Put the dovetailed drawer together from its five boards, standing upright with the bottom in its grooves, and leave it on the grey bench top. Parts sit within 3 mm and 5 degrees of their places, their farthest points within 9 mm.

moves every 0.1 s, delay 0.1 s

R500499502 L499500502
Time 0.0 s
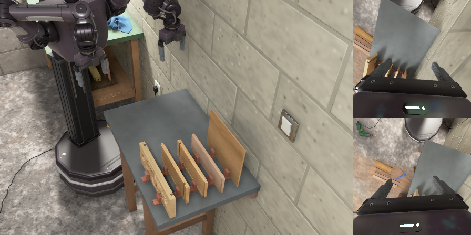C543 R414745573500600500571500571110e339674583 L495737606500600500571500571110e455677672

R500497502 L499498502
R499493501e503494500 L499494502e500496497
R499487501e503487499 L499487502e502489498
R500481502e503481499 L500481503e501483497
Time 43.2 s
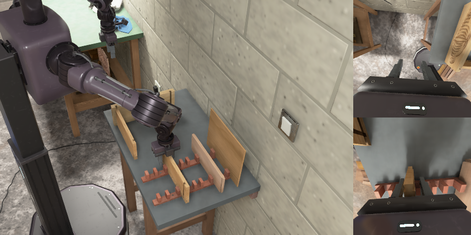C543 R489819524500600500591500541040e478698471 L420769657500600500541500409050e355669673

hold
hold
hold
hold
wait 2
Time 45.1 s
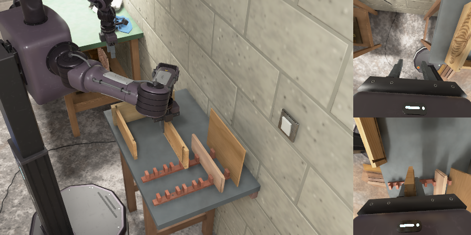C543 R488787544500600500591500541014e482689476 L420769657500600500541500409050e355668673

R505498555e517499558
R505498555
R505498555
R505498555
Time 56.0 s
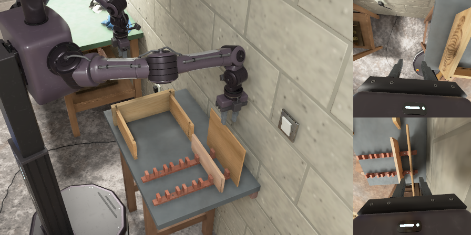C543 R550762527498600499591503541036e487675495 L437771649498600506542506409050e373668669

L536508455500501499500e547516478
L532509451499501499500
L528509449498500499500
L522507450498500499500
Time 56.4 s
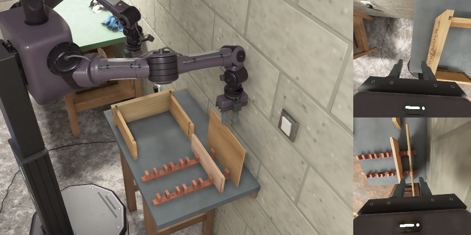C543 R550762527498600499591503541036e487675494 L453776628499600505541505409050e393674660

L517506454497500499500
L511505462497500499500
L506503473498500499500
L503501485
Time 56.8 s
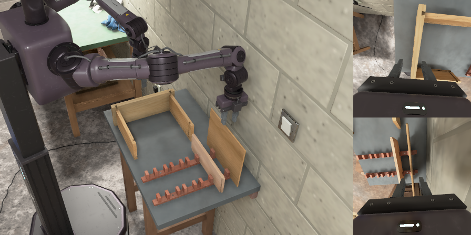C543 R550762527498600499591503541036e487675494 L460778610499600501541501409050e405679650

hold
hold
L498499501
hold
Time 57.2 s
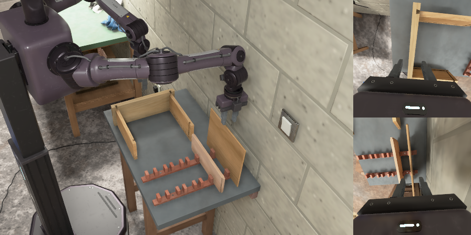C543 R550762527498600499591503541036e487675494 L461779607500600501541501409050e407679648

hold
L497499501
hold
hold
R498500500 L498501501
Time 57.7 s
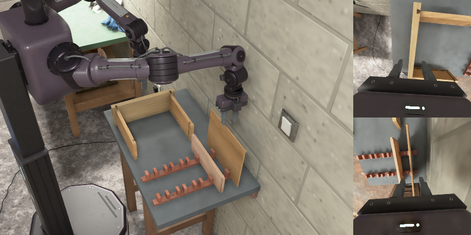C543 R550762527498600499591503541036e487675494 L461778607500600501541501409050e406679648

R498504500 L499505501
R497509500 L499511500
R497518499500501501500 L499521499
R497527499 L499530500499500500500
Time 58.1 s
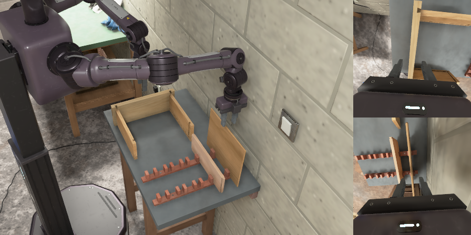C543 R550765527497600499591503541036e487676494 L461782607500600501541501409050e407681648

R497534500 L498536501
R497537500 L499536500
R497535499 L498532500
R497531499 L498527500
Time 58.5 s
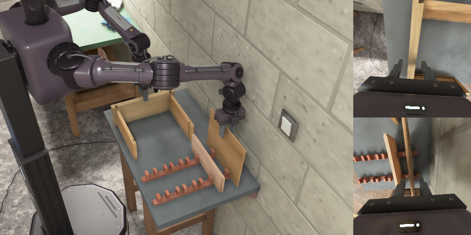C543 R550781527496600498591504540036e489682497 L461798607499600500541500409050e409690646

R497524500 L498522500
R497516500 L498518500
R497509500 L499512500
R497504500 L498506500
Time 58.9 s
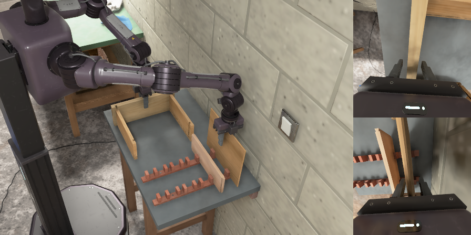C543 R550791526497600499591504540036e489688499 L461808607499600500541500409050e410697644

L499502500
hold
hold
hold
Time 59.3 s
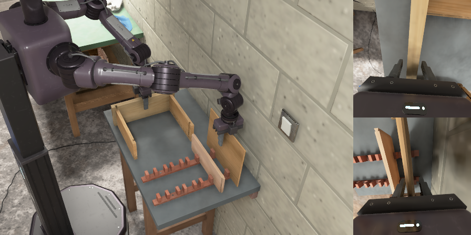C543 R550791526497600499591503540036e489689499 L461809607500600500541500409050e410698643

R497502500500500500464 L498499501500501500460
L498499500500501500460
L499499500500500499460
hold
hold
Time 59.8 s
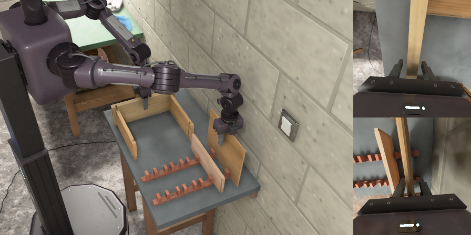C543 R550791526497600499591503540033e489689499 L461809607500600500540500408050e410698643

L499500501500500500460
L499500501500500500473
hold
hold
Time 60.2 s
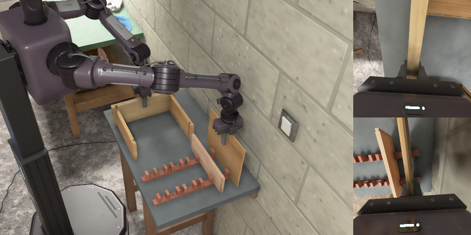C543 R549791526497600499591503541006e489689499 L461809607500600500540500409022e410698643

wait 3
R498499500 L499500501499500500500
R499494500 L498500502497500499500
R499485501 L497500504494500498500
R498474501500500499500 L496500506491500496500
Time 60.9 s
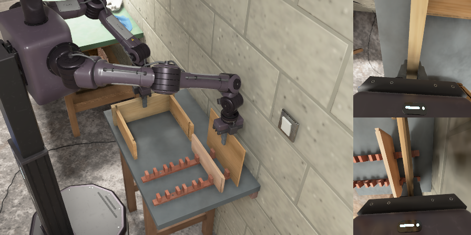C543 R549791526496600499591504541006e489688499 L461809608501600499540499409022e409698644

R496465501501500497500 L495500508488500495500
R494458499502500496500e493477479 L495500509486500494500
R491454497503500495500 L495501509486500494500
R488454496504501493500 L495502509485500494500
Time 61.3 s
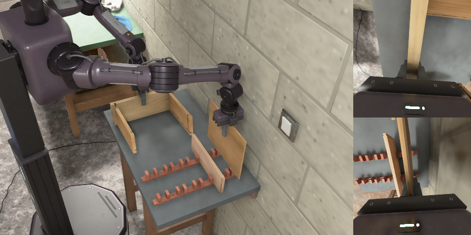C543 R549777526500600500591500541006e487680491 L459808610508598483540482410022e400699655

R483459496506505493500 L495502509485500494500
R478466497508509496500 L495503508485500494500
R475474501511514501500 L495503508485500494500
R472483504513519505500 L495504508485500494500
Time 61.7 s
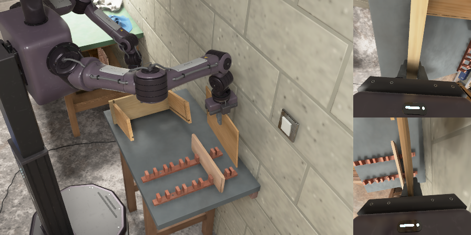C543 R542759525510599509593488533006e479677472 L458809614517591462536459416022e388702664

R468491506514524510500 L495504507487499494500
R465496507515526515500 L496503506489499495500
R464498507515527518500 L496502504492499497500
R464498508514527520500 L497502503495499498500
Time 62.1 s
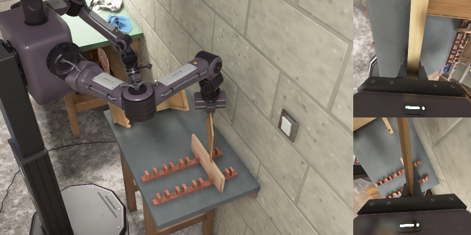C543 R529755527502596527600498498006e471684460 L456810618524580445531440427022e379707667

R464498508513527522500 L498501501497499499500
R464498508511526523500
R464498508510525525500 L498500500
R465497508509524525500
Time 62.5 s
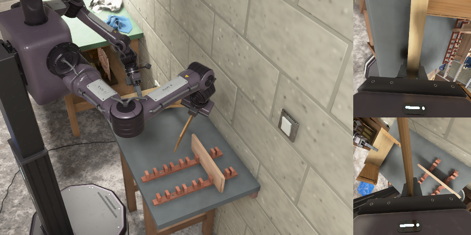C543 R513754530488587548586534461006e462691452 L456811619526577441530436430022e378709668

R466497508508522526500
R467498508506519526500
R471501508505515522500
R476502509504512518500
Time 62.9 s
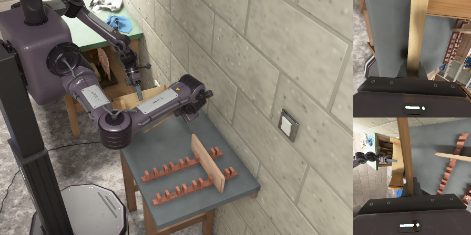C543 R499754534475573563549566443006e454696447 L456811619526577441530436430022e378709668

R483503509502508512500
R488503507501504507500
R492503505
R496502503
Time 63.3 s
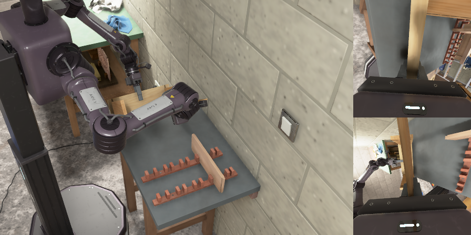C543 R492756538469565570527576441006e451698445 L456811619526577441530436430022e378709668

hold
R499499501
hold
hold
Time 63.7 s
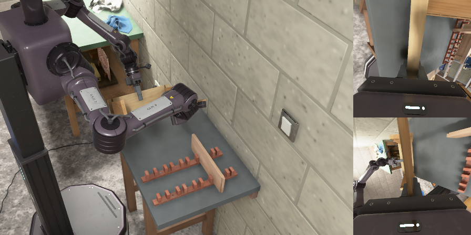C543 R491756539469565570526576441006e451698445 L456811619526577441530436430022e378709668

R498500501
R497501502
R496503503501501501500
R495505504
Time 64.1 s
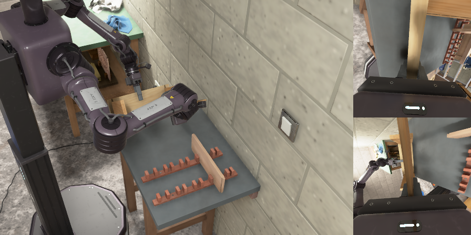C543 R491757539469565570526576441006e451698445 L456811619526577441530436430022e377709668

R494506506
R494506507501500500500
R495506507
R495506507e506492503
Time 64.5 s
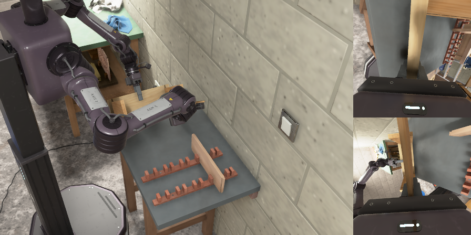C543 R489760541469563571525577442006e451698446 L456811619526577441530436430022e377709668

R494507509e507491504
R493508511e510493504
R492512515e513492507
R490517520e516491510
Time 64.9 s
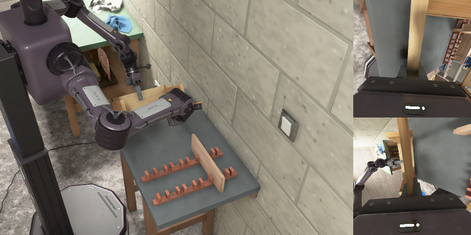C543 R487764545469563571525578442006e454695447 L456811619526577441530436430022e377709668

R488521525
R487523527
R487523527
R486523527
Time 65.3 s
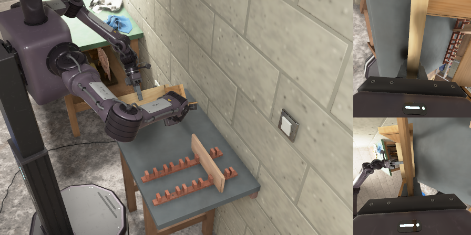C543 R483773556469563571525578442006e462692452 L456811619526577441531436430022e377709668

R486523528
R487524528e524507528
R487524527e523510528
R486524527 Le506499498
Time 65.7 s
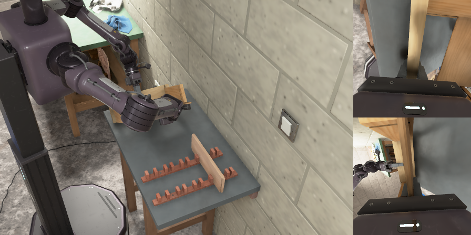C543 R478784568469563571525578442006e473693462 L456811619526577441531436430022e377709668

R487522527
R488522526
R489519522
R491514517
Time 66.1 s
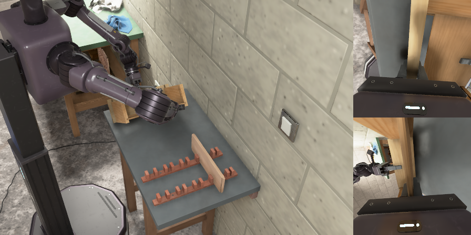C543 R472795580469563571525578442006e481698476 L456811619526577441531436430022e378708668

R495509511
R497505506
hold
hold
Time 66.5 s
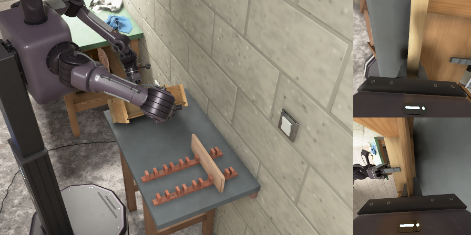C543 R470800586469563571525578442006e484701482 L456811619526577441531436430022e378708668

hold
R499499500500501500534
hold
hold
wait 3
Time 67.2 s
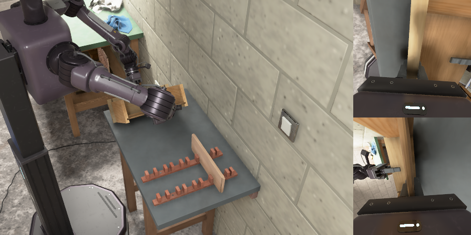C543 R470799586469563571525578442017e484701482 L456811619526577441531436430022e378708668

hold
hold
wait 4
R500500499
hold
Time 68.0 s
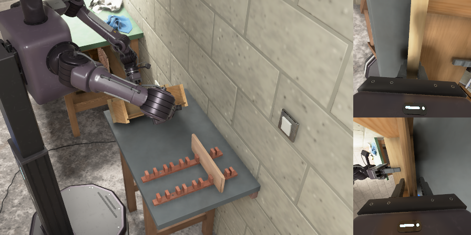C543 R470800586469563571524578442040e484701482 L456811619526577441531436430022e378708668

hold
hold
R500497497
R502493493
R504488487
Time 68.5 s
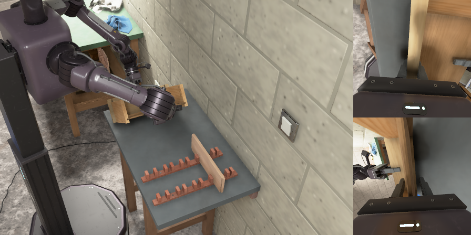C543 R470799585469563571524578442040e483701481 L456811619526577441531436430022e378708668

R507483481
R510477474e484491469
R513472469
R515472467499498498500 L500500499500500500500
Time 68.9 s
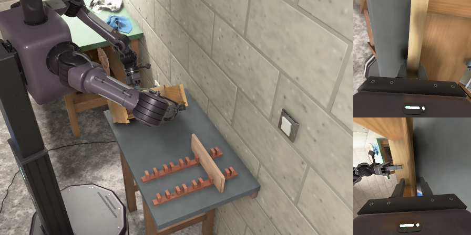C543 R474791575470563571524578442040e479697471 L456811619526577441531436430022e378708668

R516473469499497496500 L500500498
R518480472498494492500 L501499497502500501500
R521487476497489487500 L501499496505500502500
R524495481495484481500 L502498494508500503500
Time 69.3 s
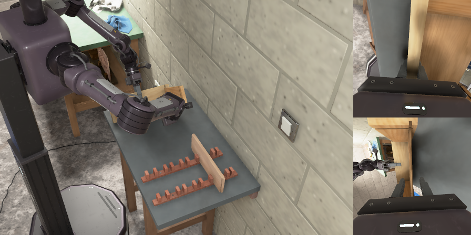C543 R482781562471568568536573442040e469693459 L456810618525579444532439427022e379707668

R525501484493480478500 L502498493510500504500
R526505486492477477500 L503498491512500505500
R527507488491475476500 L503498491512500506500
R527507488490473477500 L503499490512500506500
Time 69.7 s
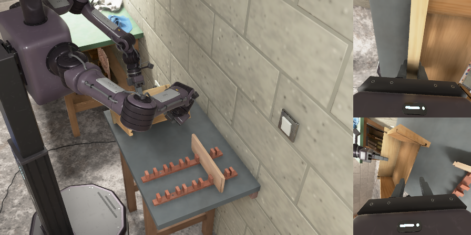C543 R494782554477582552573550454040e471691460 L457809615518590461536457418022e385703665

R527507487489471479500 L503499490512500505500
R527507487489470481500e518489526 L504500490512501505500
R527506487488470483500e518490528 L504500490512501505500
R527505487487470485500e517492530 L503500491511501505500
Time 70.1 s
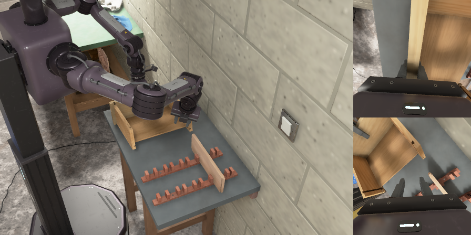C543 R507785549487595529598518488040e478688469 L459808611508598482540481410022e398699657

R525507488487470487500e516491532 L503500492509501504500
R522510489488473490500e514494531 L502500493506501503500
R518515491489478492500 L501500495504501501500
R512521493492484495500e509510523 L500500496501500500500
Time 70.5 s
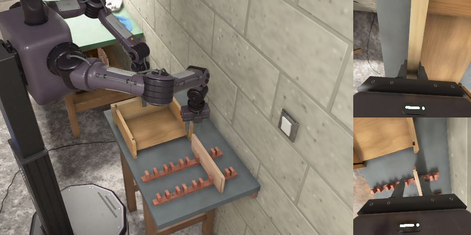C543 R518789543496600507596502528040e484685481 L460809608500600499540499409022e408698645

R507526496495490497500e507514519 L500500497500500500500
R503532497497495498500e506516518
R500535498e506516518
R499535499e504516517
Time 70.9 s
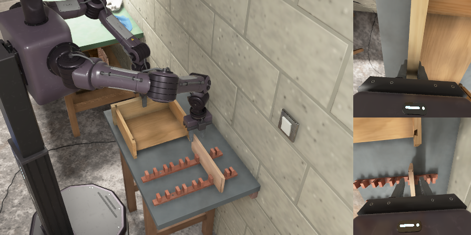C543 R521802542499600500591501541040e487690490 L460809608500600500540500408022e409698644

R499533500e503518516
R498530500
R498525500
R499518500
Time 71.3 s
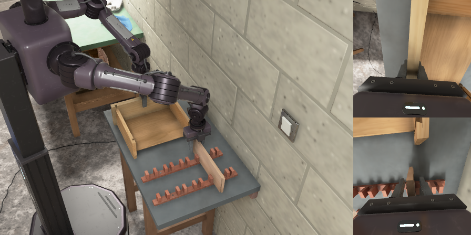C543 R521817542499600500591501541040e488697495 L460809608500600500540500409022e409698644

R499512500
R499506500
R498503500
hold
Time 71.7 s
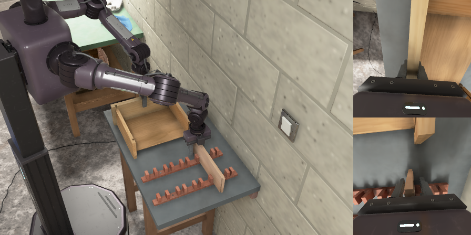C543 R521821542500600500591500541040e488700498 L460809608500600500540500409022e410698644

R498503499
hold
hold
R498503499500500500460 L500500498500500500528
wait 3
